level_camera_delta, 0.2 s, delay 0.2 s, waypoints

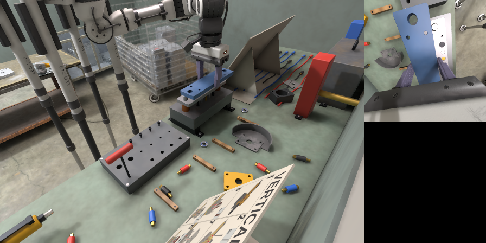R 72 320 622, 0 100 0, -73 0 68, 58. Base. Camera 1343, -3 62 78, 100 5 0

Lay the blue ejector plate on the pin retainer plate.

R489504525500500500487 B501500500
